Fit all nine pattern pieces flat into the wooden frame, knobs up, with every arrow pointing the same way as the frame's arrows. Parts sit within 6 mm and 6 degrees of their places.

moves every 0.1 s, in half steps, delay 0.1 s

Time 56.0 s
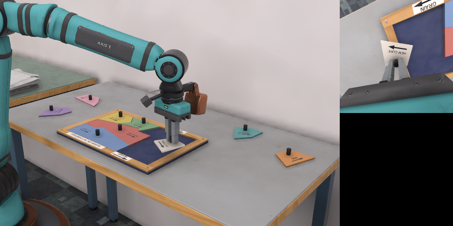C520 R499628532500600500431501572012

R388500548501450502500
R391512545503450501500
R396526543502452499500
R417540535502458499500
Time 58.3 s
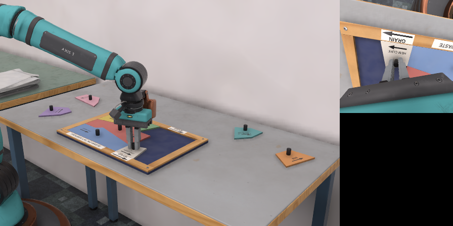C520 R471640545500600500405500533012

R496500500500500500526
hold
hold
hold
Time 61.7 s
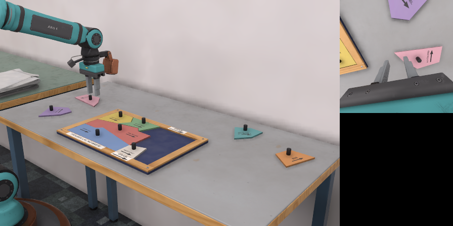C520 R419631657501600500428501569038

R465516571503508501500
R479510542
hold
hold
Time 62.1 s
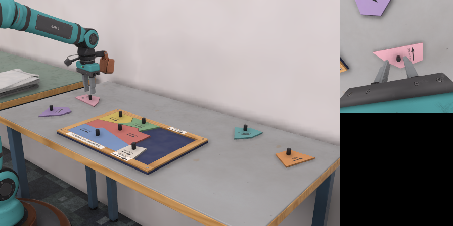C520 R413634670500600500431500573038

R499498503
hold
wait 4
R501500497
hold
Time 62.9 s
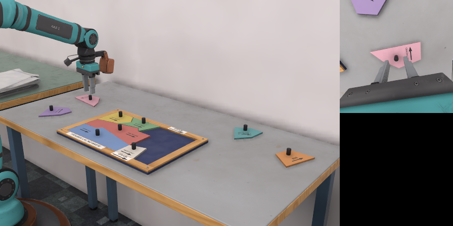C520 R412634671500600500431500573038

hold
hold
R499508498
R499520498
R499534498
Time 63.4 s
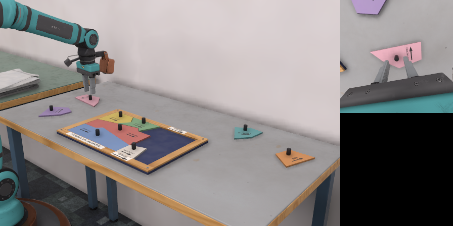C520 R413634671500600500431500573038

R500540500
R500534500
R499522498
hold
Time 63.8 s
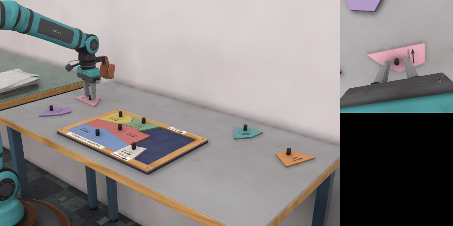C520 R413640671500600500431500573038

hold
hold
R497498499500500500462
hold
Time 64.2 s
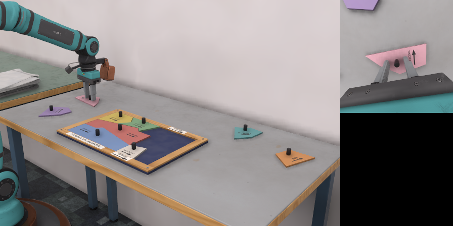C520 R413642671500600500431500573038

hold
hold
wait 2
R499486498
R501470497
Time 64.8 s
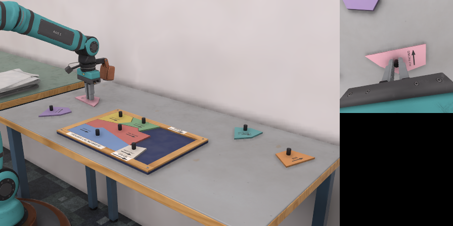C520 R412642671500600500431500573012

R505446490500496500500
R512428476500490500500
R528428449500478500500
R543442422500468500500
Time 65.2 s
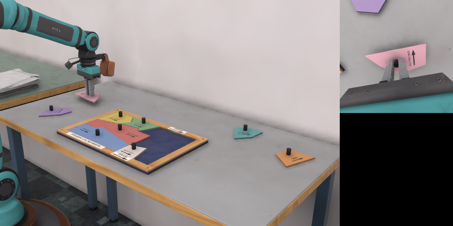C520 R413635670500600500430500571012

R558464399499462498500
R564482386499458498500
R568494380499458498500
R570496378499458498500
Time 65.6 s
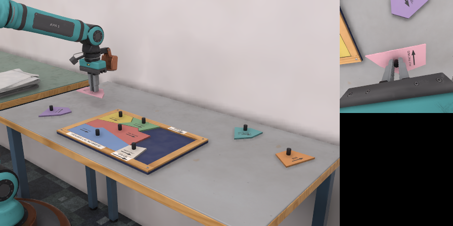C520 R422628656500600501417499556012

R571498375499458498500
R571498375497456499500
R571500375497456499500
R571500375497456499500
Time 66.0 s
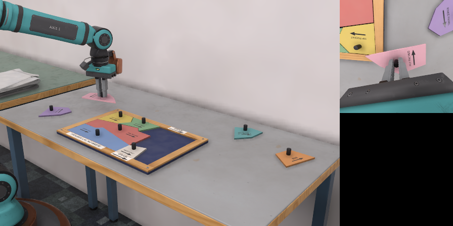C520 R433628636500600501406500535012

R571500375500458500500
R569498376500458500500
R569498376497458499500
R571500375497456499500
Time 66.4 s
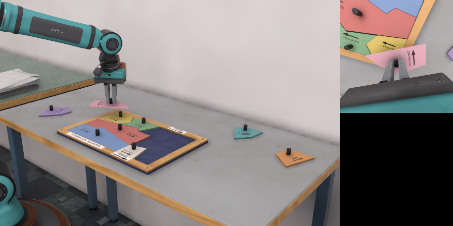C520 R445628616499600501401499511012

R571500375497456499500
R571500375497456499500
R571498375497458499500
R571498375497458499500
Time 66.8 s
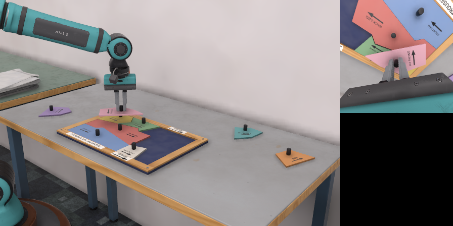C520 R457628597500600501401500487012

R572498377499458498500
R571500375499458498500
R569500376498456501500
R571500375497456499500
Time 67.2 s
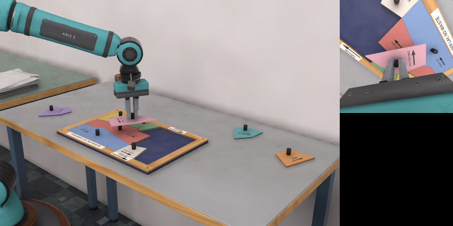C520 R468628577500600501407500463012

R571500375497456499500
R570502378497458499500
R568514380498458501500
R564528386498458501500
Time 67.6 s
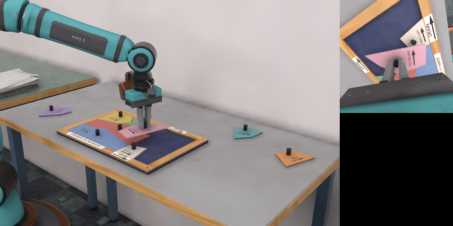C520 R480628557500600501419500442012

R553540408499464498500
R537546433499472498500
R519536461499482498500
R509522479
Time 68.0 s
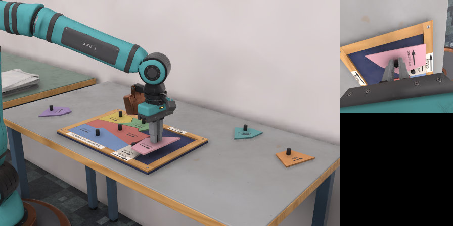C520 R489634541500600501433501426012

hold
hold
hold
R498498501
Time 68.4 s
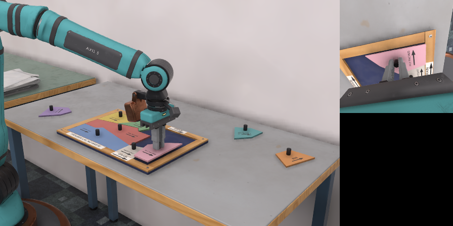C520 R491637539500600500436500423012

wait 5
R496496501
hold
hold
hold
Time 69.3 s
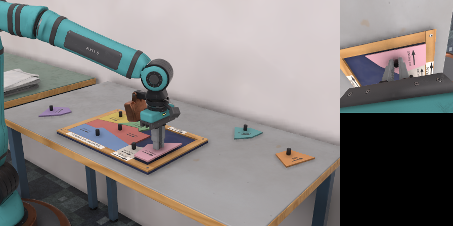C520 R491637539500600500436500423012

hold
R499500498
R499502498
R499506498
R498510501
R497510499
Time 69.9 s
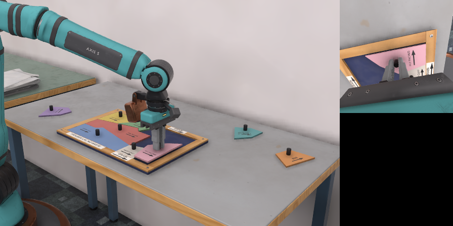C520 R491637539500600500436500423012

R496510495
R495508491
R495504491
hold
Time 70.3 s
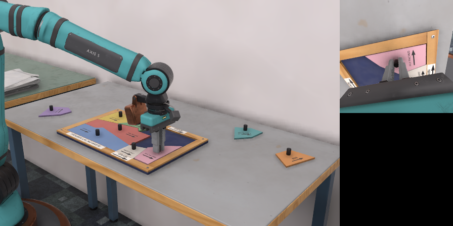C520 R491639538500600500436500423012

hold
hold
R497498499500500500525
hold
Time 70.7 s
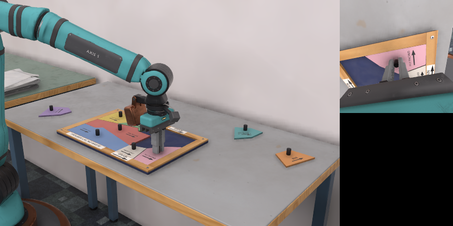C520 R490640538500600500436500423016

hold
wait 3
R497490499
R500480500
R505462502
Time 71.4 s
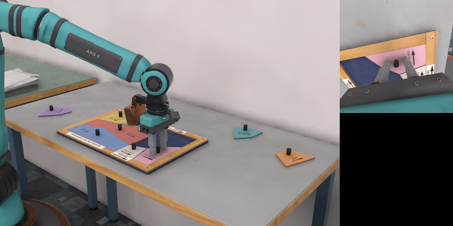C520 R490639538500600500436500423037

R517450511
R542450527
R568460545
R593476559
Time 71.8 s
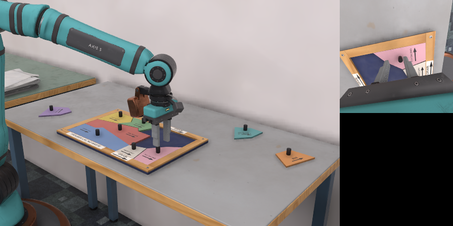C520 R494632540500600500436500423037

R607488569
R615494574
R618496576
R618496576
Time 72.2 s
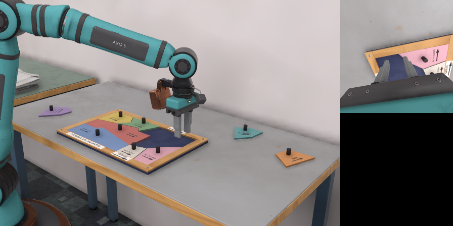C520 R512630551499600500436500423037

R618498576
R618498576
R618498576
R620498577501502497500
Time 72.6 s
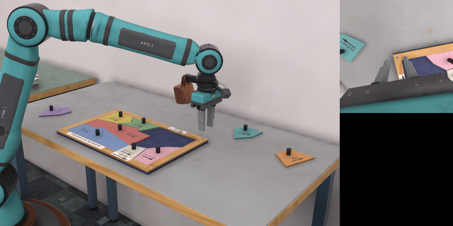C520 R532630564499600500436500423037

R618498576
R619504577
R615510574
R607516569500500500500
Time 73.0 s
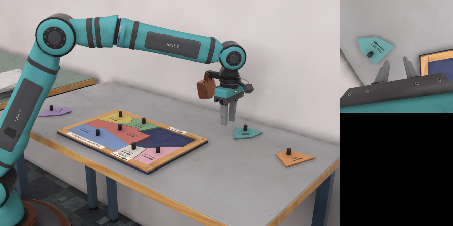C520 R552631576500600500435500424037

R590518558
R562512539
R534506523
hold
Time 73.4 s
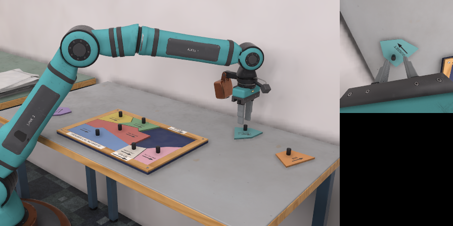C520 R566634586499600500435499424037

hold
hold
hold
R497508499
R497518499
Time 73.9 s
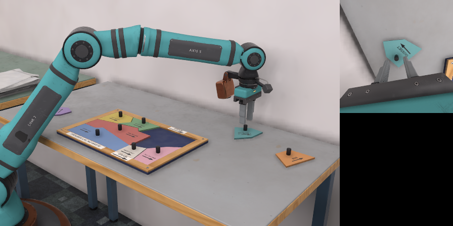C520 R567634586500600500435500424037

R497532499
R497538499
R497534499
R497522499
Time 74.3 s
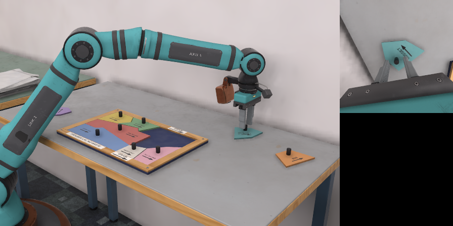C520 R567640586500600500435500424037

hold
hold
hold
R498496501500500500462
hold
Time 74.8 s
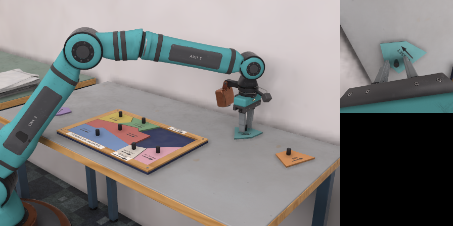C520 R567642586500600500435500424037

hold
hold
hold
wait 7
R497484499
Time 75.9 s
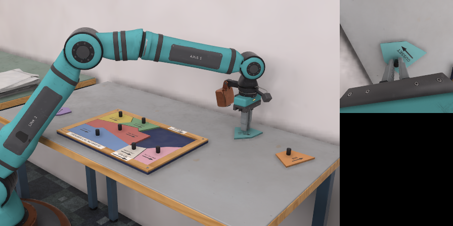C520 R567642586500600500435500424012

R495468498
R487444494499504498500
R473426491500506500500
R442426481500512500500
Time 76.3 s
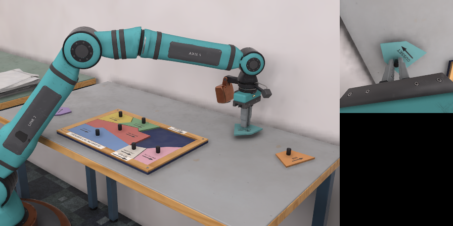C520 R566637586500600500434500424012

R413440473500518500500
R386462464500522500500
R374480460500524500500
R367492458500524500500
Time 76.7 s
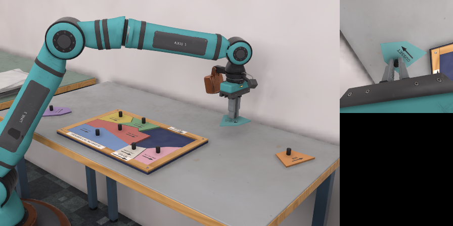C520 R553628581500600500427500431012

R364496457500526500500
R364496457500526500500
R364496455500526500500
R364496457501524502500
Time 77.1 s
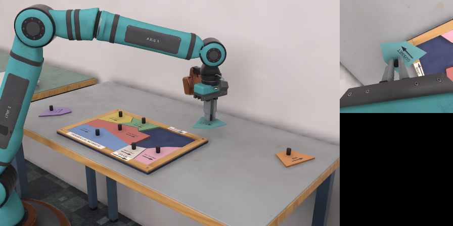C520 R531628574501600500418501443012

R364496457501524502500
R362498457501524502500
R364500455500524500500
R367512458500524500500
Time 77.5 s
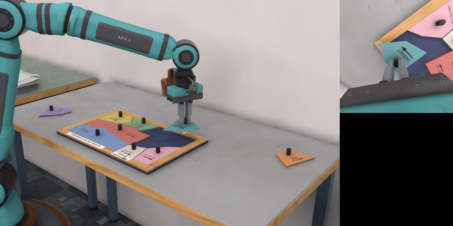C520 R509628567500600501411500454012

R374524460498524501500
R398538468499522503500
R427544476500516500500
R456536486500510500500
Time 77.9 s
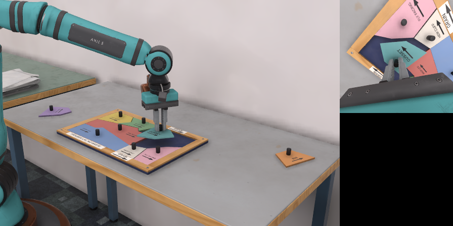C520 R490632561500600500406500466012

R478520493
hold
hold
hold
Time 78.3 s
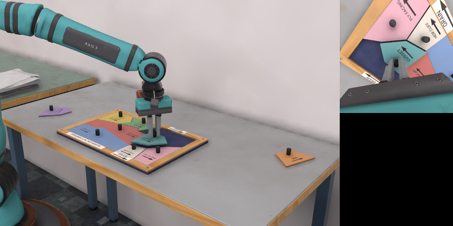C520 R486636560500600500405500469012

R497498499
R498502501
R498508501
R500510500
R500512500
R496510500
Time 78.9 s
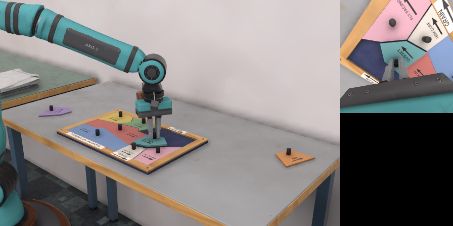C520 R487638560500600500405500469012

R490508497
R488506496
hold
hold
